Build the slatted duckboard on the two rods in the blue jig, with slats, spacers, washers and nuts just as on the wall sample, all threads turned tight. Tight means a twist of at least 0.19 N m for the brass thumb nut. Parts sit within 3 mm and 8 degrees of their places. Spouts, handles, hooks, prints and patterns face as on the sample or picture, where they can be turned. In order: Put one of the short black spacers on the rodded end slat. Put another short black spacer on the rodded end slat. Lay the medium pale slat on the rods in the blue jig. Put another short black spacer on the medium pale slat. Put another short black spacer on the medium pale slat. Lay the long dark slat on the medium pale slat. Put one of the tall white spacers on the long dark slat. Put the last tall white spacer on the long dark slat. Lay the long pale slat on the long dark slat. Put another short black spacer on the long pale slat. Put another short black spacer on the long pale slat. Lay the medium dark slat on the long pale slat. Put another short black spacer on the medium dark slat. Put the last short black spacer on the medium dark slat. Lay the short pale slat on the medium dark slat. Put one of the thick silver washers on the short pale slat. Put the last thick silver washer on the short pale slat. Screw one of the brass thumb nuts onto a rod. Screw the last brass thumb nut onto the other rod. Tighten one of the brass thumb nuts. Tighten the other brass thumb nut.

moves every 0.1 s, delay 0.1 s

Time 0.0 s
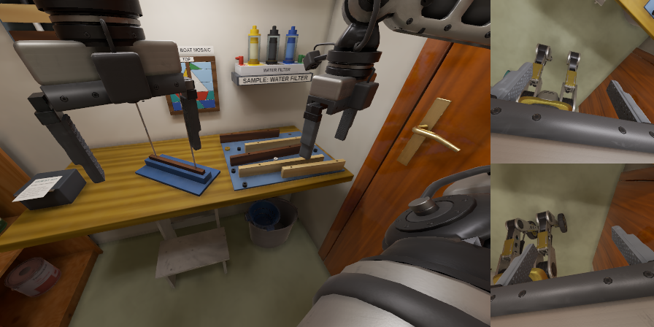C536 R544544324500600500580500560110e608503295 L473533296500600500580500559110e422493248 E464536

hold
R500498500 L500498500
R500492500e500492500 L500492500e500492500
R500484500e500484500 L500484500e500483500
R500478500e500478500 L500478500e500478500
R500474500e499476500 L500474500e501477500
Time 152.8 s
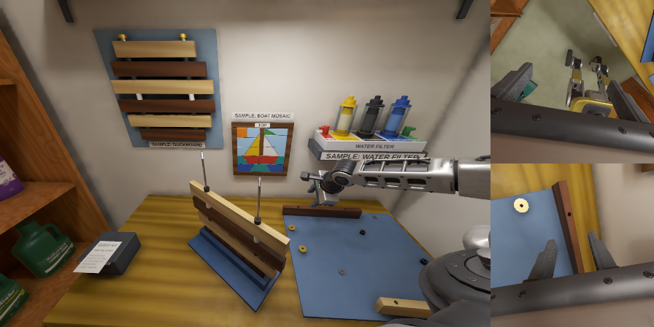C528 R573611382493584554504446584046e613534298 L420536258500600500585500553110e388507199 E468529

R532530523508506494500
R520538514505504496500
R509534506503502498500
R501524502
R499512500
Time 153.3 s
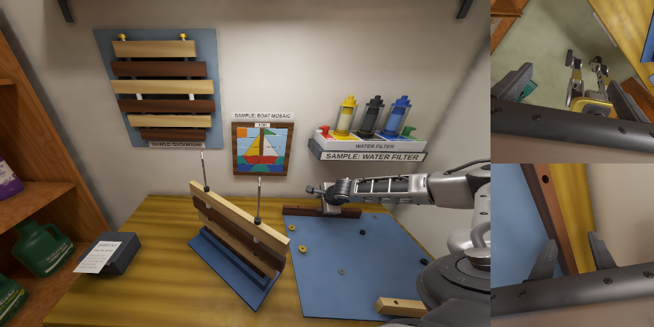C528 R582627389502579562506438579046e610542303 L420536258500600500585500553110e388507199 E468529

hold
hold
hold
R501503501495500500500
R501507501490500500500
R500510501487500500500
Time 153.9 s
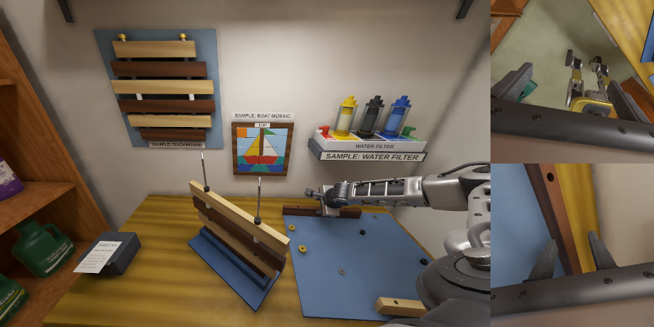C528 R583629389502582558506442581046e608543305 L420536258500600500585500553110e388507200 E468529

R500511500484500500500
R500511500483500501500
R499511500483500501500
R499511500483500501500
R499510500483500501500
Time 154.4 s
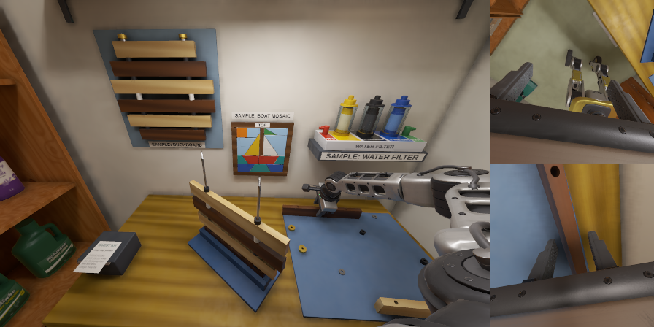C528 R583635389501595531507469595046e600551312 L420536258500600500585500553110e388507199 E468529

R500510500483500500500e471514521
R500510499484500500500
R500508500487500500500
R501507499490500500500
R500504500494500500500
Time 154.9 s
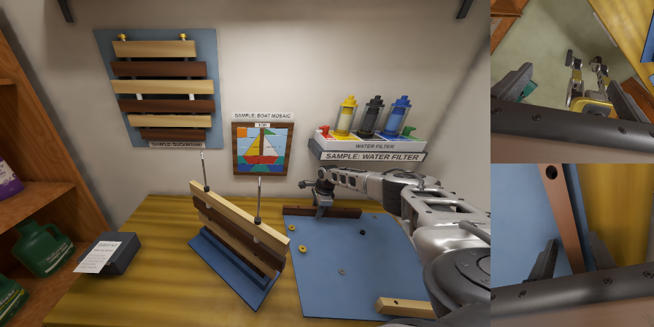C528 R582640389500600503507497600046e584558321 L420536258500600500585500553110e388507199 E468529

R501502500
hold
R501500500501500500460
R501500500500500500460
R501500500500500500468
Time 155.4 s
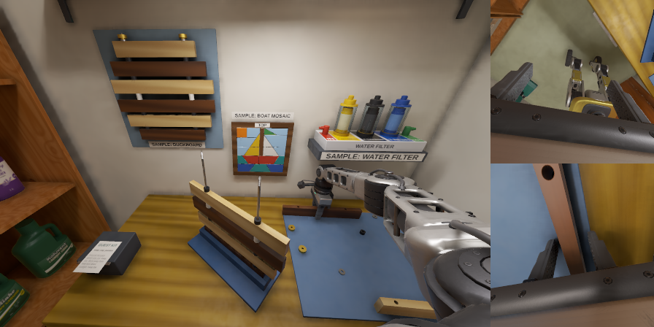C528 R582641389500600500506500600018e582559322 L420536258500600500585500553110e388507199 E468529

hold
hold
hold
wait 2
R500497501506500499500
R500493501511500499500
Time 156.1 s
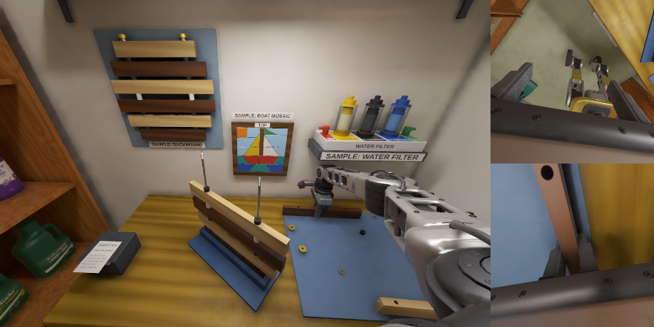C528 R582641389500600501506499600018e585558321 L420536258500600500585500553110e388507199 E468529

R501490500515500500500
R500488500518500500500
R500487499519500499500
R499487499519500499500
R499487500519500500500
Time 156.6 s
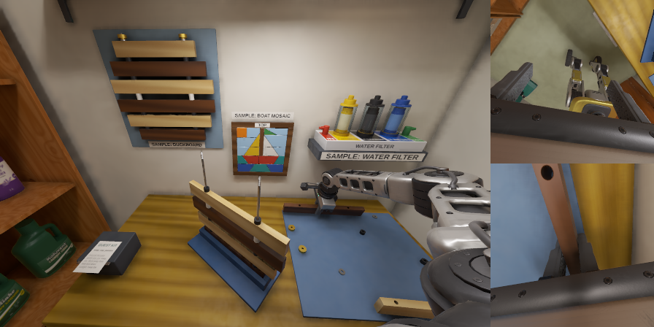C528 R583635389502595532506468595018e603548310 L420536258500600500585500553110e388507199 E468529

R499486500518500500500
R500485500518500499500
R499481500516500499500
R498472500510500500500
R498469503503501501500
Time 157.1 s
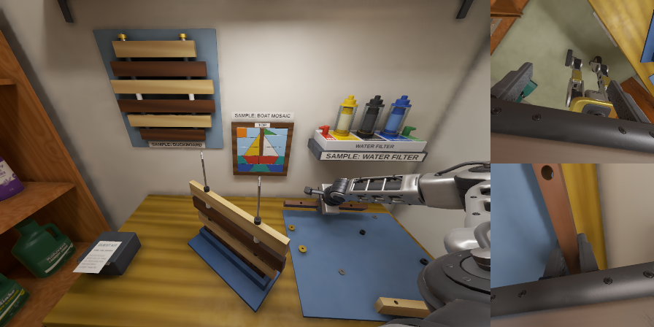C528 R582626389502580560506440580018e610541303 L420536258500600500585500553110e388507199 E468529

R497493510497504502500
R493525514494506502500
R488544516492508503500
R483545513490510503500
R471530504489511504500
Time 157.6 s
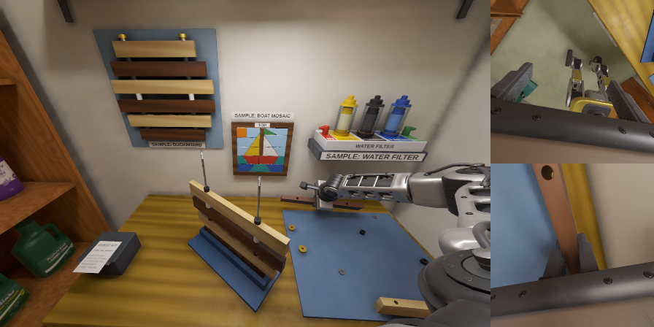C529 R578633395504585552517448584018e601551311 L420536258500600500585500553110e388507199 E468529

R459512495488511504500
R453495488488511504500e481504513
R452484483490511505500e486497512
R454477481491509504500
R456474480491508503500
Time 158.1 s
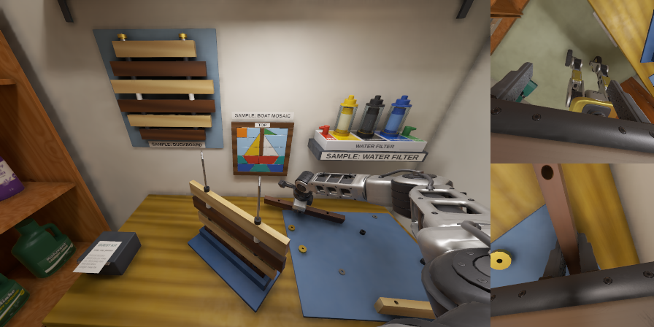C528 R556634390506594532537468587018e591554318 L420536258500600500585500553110e388507199 E468529

R458470481491508503500
R460467480492507503500
R463464480494505503500
R467461480495504502500
R471458481496504501500
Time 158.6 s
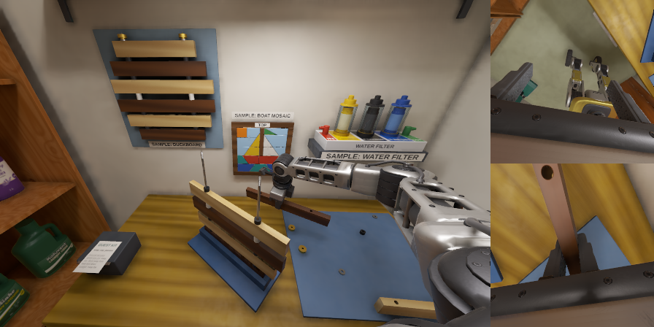C528 R535617379505598518549482585018e586552322 L420536258500600500585500553110e388507199 E468529

R472457481496503501500
R474456481497503501500
R474456481497503501500e488487508
R474456481497502501500
R475456481497502501500
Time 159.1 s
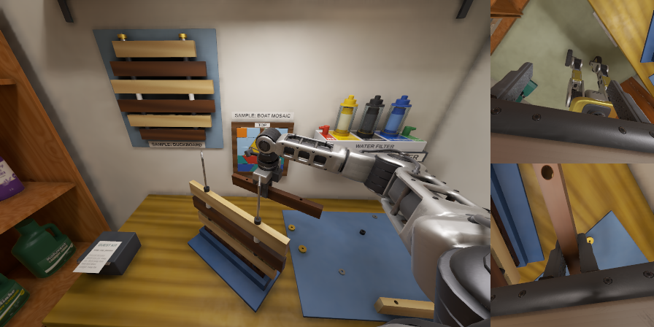C528 R520593369504599512555488583018e579546326 L420536258500600500585500553110e388507199 E468529

R475456481497503501500
R474455481497503501500e480480509
R474455481497502501500e481472508
R474455481497502501500e481466506 Le500500500
R474456481497503502500e481462503
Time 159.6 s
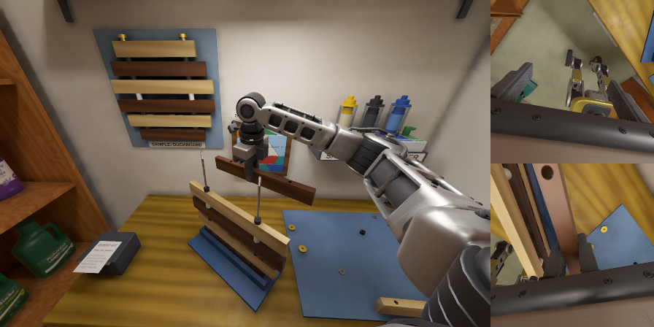C528 R506569358502600507558493581018e569534331 L420536258500600500585500553110e388508199 E468529

R475455481497503501500e480460500
R475455481497502501500e479458497
R475457481497502501500e479458494
R477465483498502502500e482463492
R481476486498502501500e485472492
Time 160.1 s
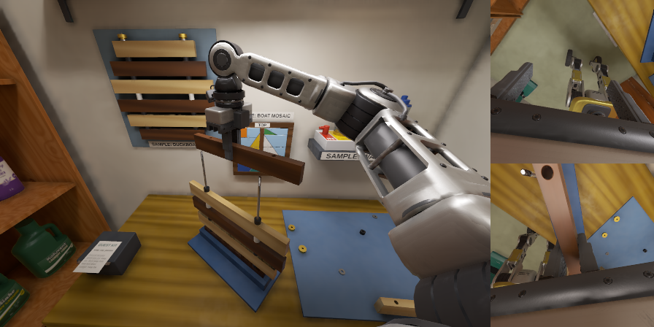C528 R493546348501600501563498578018e558512329 L420536258500600500585500553110e388508199 E468529

R489494492e492487496
R495507497
R499509500
R500503500
hold
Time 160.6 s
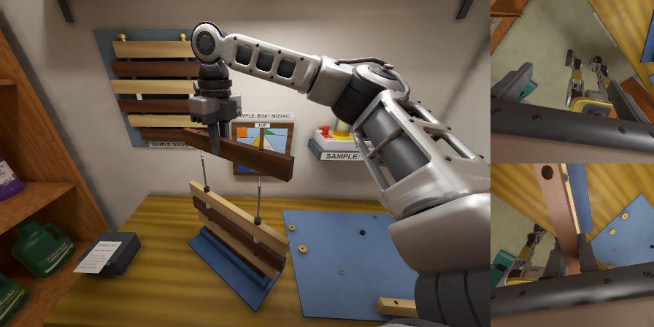C528 R489545345500600500564500577018e556510328 L420536258500600500585500553110e388508199 E468529

hold
R500504500501501502500
R499508500
R499508501501501502500
R500506500
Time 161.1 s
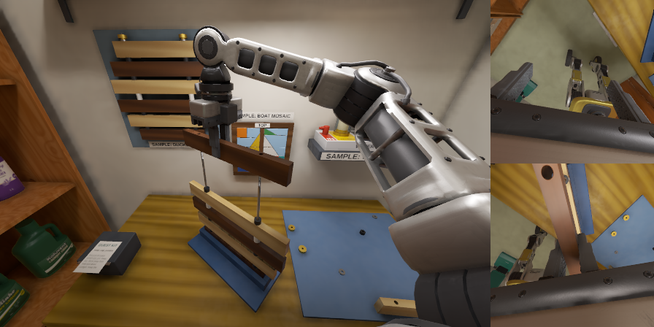C528 R488547345498600501564500577018e557511328 L420536258500600500585500553110e388508199 E468529

R500505500
R500504500
hold
hold
R500500500
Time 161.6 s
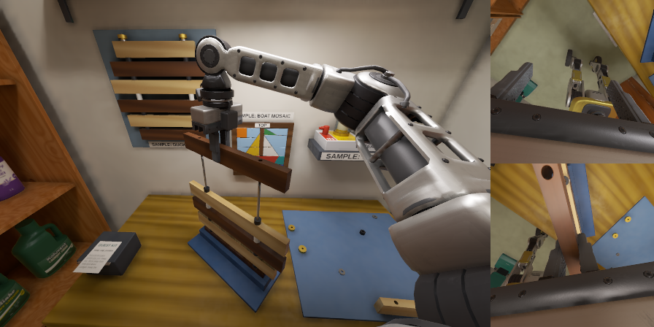C528 R488549345498600502565500576018e558512328 L420536258500600500585500553110e388508199 E468529

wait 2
R500503500
R500506500
R500509500
R500509500
R500508500
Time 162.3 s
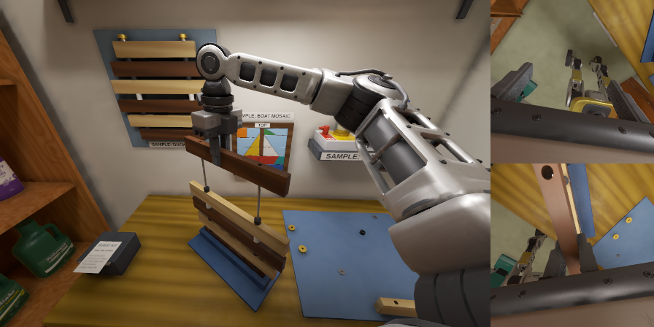C528 R488553345498600502565500576018e559514329 L420536258500600500585500553110e388508199 E468529

R501507500
hold
R500501500
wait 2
R500508499
R500518500
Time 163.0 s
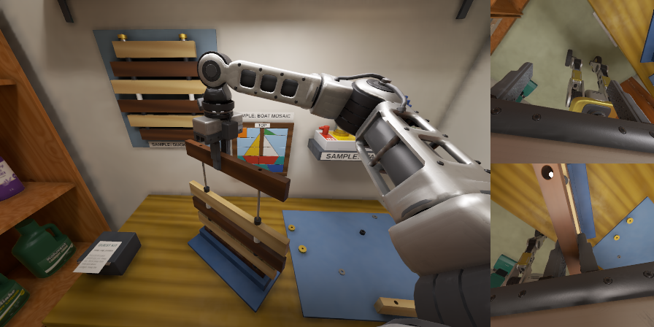C528 R488555345497600502565500576018e559515329 L420536258500600500585500553110e388508199 E468529

R500532500e504510502
R500542500
R500542500
R500535500
R500524500
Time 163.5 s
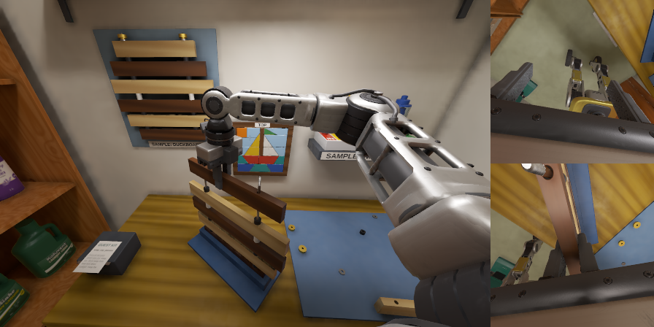C528 R488573345498600502564500576018e561523331 L420536258500600500585500553110e388507199 E468529

R500514500
R500506499
hold
hold
hold
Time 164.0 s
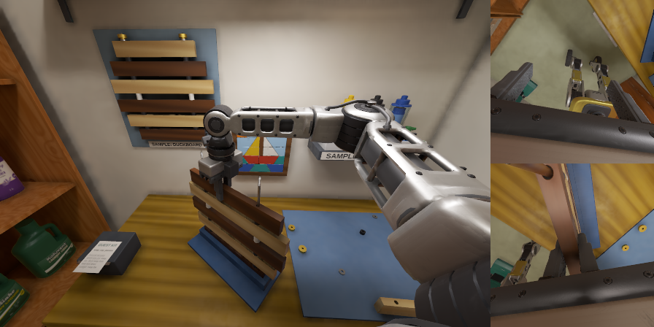C528 R488579345498600502564500576018e561524331 L420536258500600500585500553110e388507199 E468529

R500499500500500500513
hold
hold
hold
R500496500
R500488500
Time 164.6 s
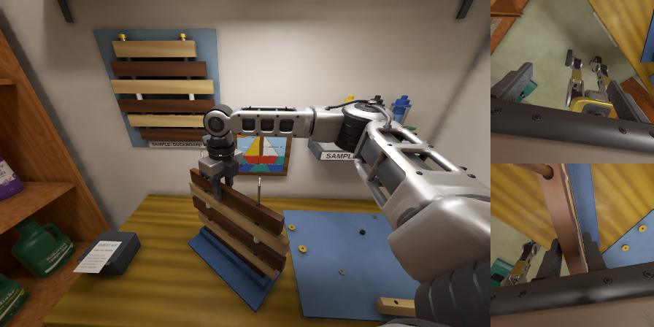C528 R488579345498600502564500576031e561524331 L420536258500600500585500553110e388507199 E468529

R500477501
R501467501e499484497
R509467510
R521478525
R532490535
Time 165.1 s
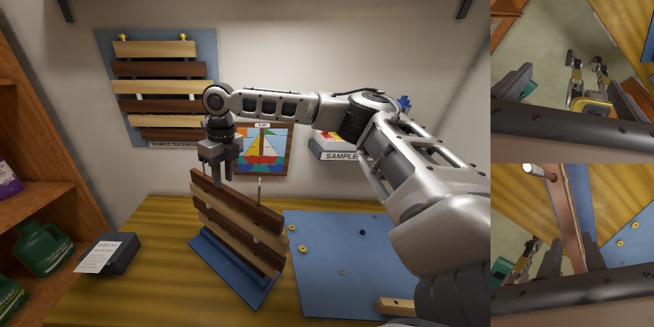C528 R491565348498600502564500577031e563519330 L420536258500600500585500553110e388508200 E468529

R538495537501500501500
R542498531502501502500
R547501521504501503500e538506489
R551503512505502504500e546508483
R553504505506502505500e551512477
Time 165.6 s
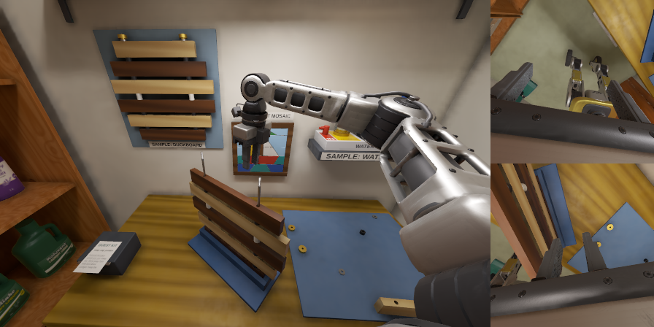C528 R513564364494600505565500576031e582523325 L420536258500600500585500553110e388508199 E468529

R553505501506502505500
R552505501506502505500
R552505501505503505500
R553506501505503506500
R553505501506502506500
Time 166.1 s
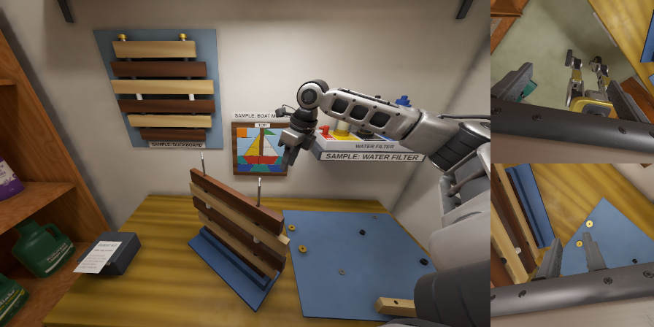C528 R542566365484597516569499573031e606532308 L420536258500600500585500553110e388508199 E468529

R553505500506502505500
R552506500505502505500
R552507501505502505500
R552511501506503505500e516518465
R550516501506503505500e513519466
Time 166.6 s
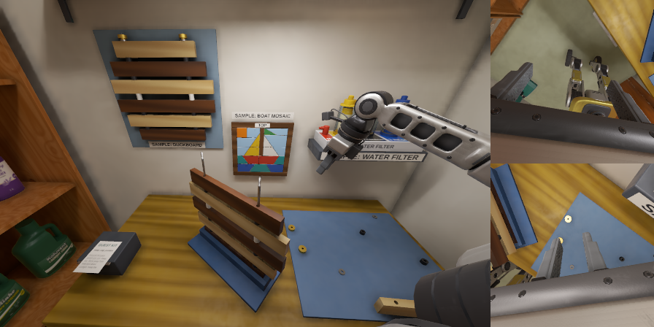C528 R570570365475593527572499570031e619541288 L420536258500600500585500553110e388508199 E468529

R548521501505502505500e510516468
R546525500505502505500e507514472
R543531500505502504500
R539536501504502504500
R535540501504501504500
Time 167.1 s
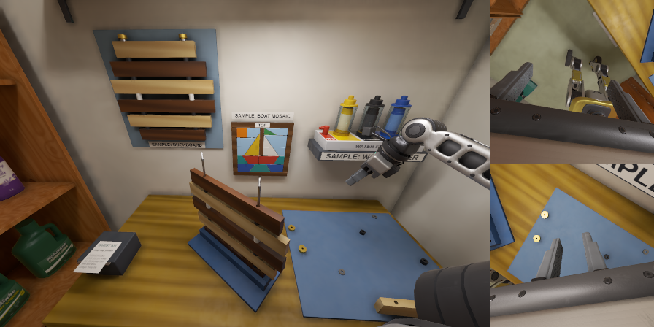C528 R595583366468587537574499567031e622549274 L420536258500600500585500553110e388508200 E468529

R532542500504501503500e500512489
R529544500503502502500e498515493
R527545500503502503500
R526546501503501503500
R526547500503501502500
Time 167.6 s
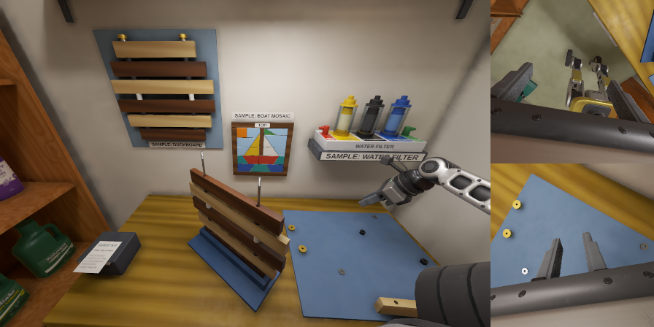C528 R612607366463582543576500565031e621556272 L420536258500600500585500553110e388508199 E468529

R521548500502501502500
R514549500502501501500
R507543501
R503531500e491518508
R501517500e493514505
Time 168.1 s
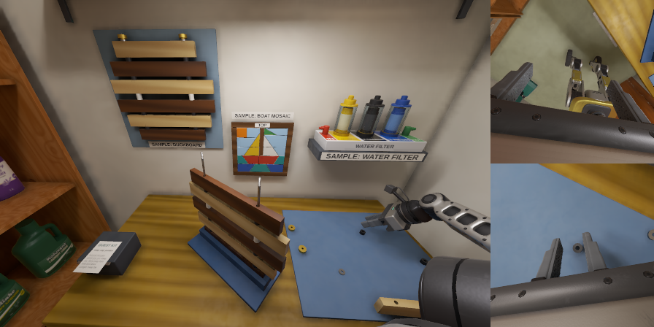C528 R620631366461580547577500564031e616566277 L420536258500600500585500553110e388508199 E468529

R500507499
hold
hold
hold
R500508502
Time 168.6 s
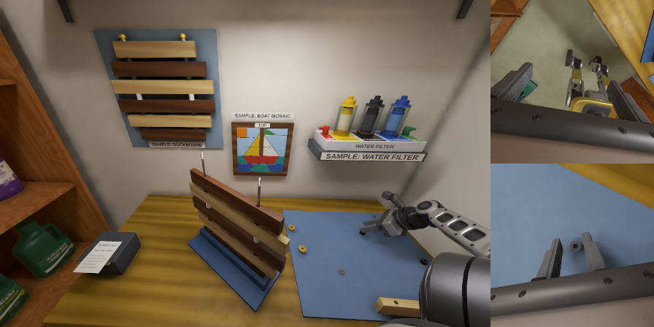C528 R620634366462580547577500564031e615567277 L420536258500600500585500553110e388508199 E468529

R500515503e492512508
R500516502e491515508
R499512501e492512504
R499507500e495507503
Re498504501
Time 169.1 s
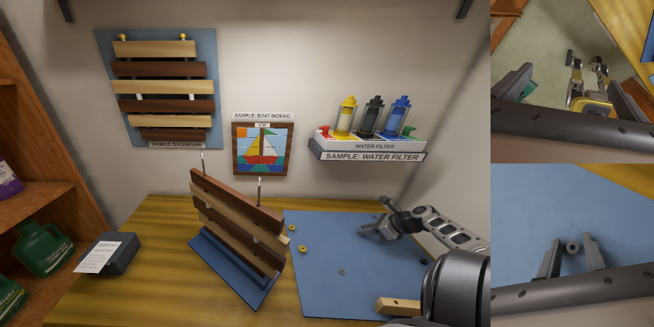C528 R620641367462580547577500564031e612573280 L420536258500600500585500553110e388508199 E468529

hold
R501500500500500500469
hold
R501500501500500500500
hold
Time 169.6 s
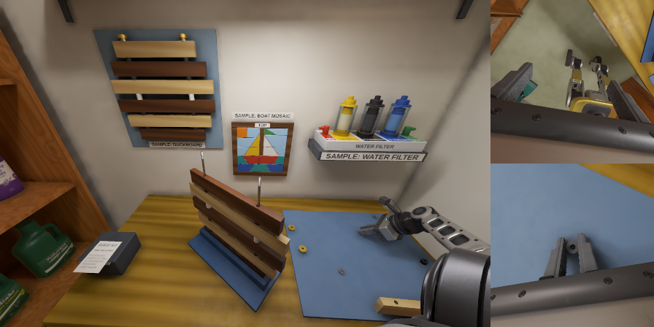C528 R620641367462580547577500564017e611573280 L420536258500600500585500553110e388508200 E468529

hold
hold
R499492500
R499481500e504497492
R500466500e508492489
R499455500
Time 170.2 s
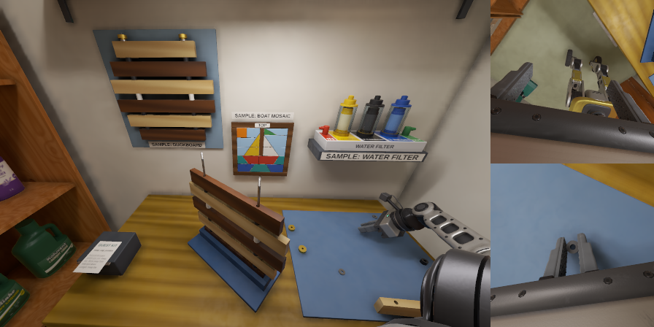C528 R620633367462580547577500564017e613572277 L420536258500600500585500553110e388508199 E468529

R490450499500498500500
R479452499500496500500
R468459499500494500500
R460465498500492501500
R456467498500492501500
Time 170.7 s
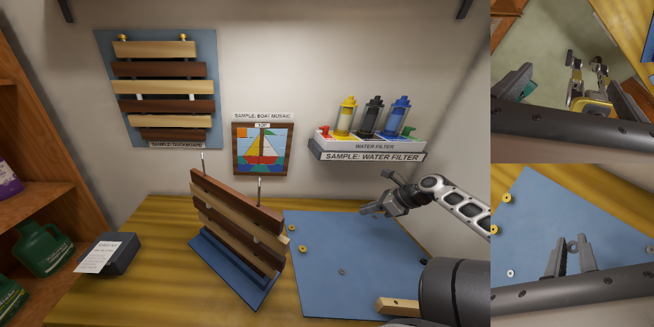C528 R607609366458580543571499570017e619563271 L420536258500600500585500553110e388508200 E468529

R455467498500492501500
R455468498500491500500
R456468497500491500500
R456468497500492501500
R456467498500492501500
